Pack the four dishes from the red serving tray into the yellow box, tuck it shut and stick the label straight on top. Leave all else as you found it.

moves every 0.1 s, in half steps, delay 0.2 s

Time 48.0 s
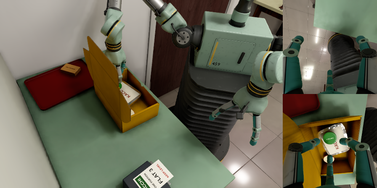C546 R478660432500600500600500492062t500461647i533519647m467519647e487570495 L588640357500600500402500518142t500582647i571459647m429459647e658589364

R482500593500438500500
R475500599502418501500
R468502593502410501500
R462502579502404501500
R457504570502402501500
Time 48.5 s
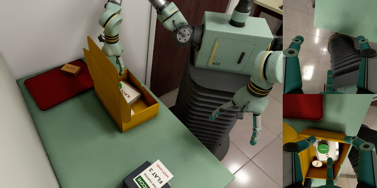C546 R473660449500600500594500535084t500450647i543525647m457525647e495571510 L588640357500600500402500518142t500582647i571459647m429459647e658589364

R453504562502402501500
R451504556500402500500
R447506550500402500500
R443506544500402500500
R437506538501402503500
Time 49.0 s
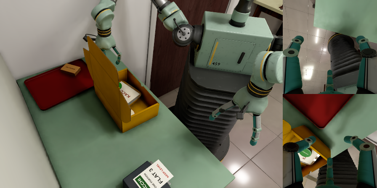C546 R462662462500600500548500588084t500450647i544525647m457525647e497574517 L588640357500600500402500518142t500582647i571459647m429459647e657589364

R433506532501402503500
R429506528501404503500
R426506524500404500500
R422506518500402500500
R420508515500402500500
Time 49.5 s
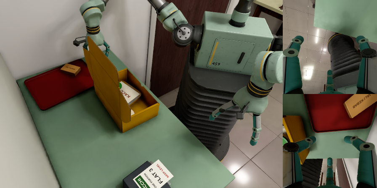C546 R448664469500600500479500598084t500450647i544525647m456525647e493579517 L588640357500600500402500518142t500582647i571459647m429459647e658589364

R413508509502402501500
R408510507502404501500
R400510505499406502500
R396510503499414502500
R410508503499436502500
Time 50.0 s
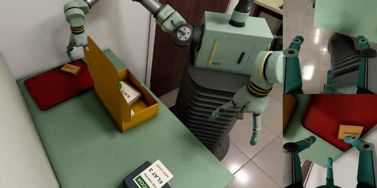C546 R428666470500600500421500561084t500450647i544525647m456525647e483586509 L588640357500600500402500518142t500582647i571459647m429459647e658589364

R430506502499460502500
R461502503
hold
R496496503502498501500
hold
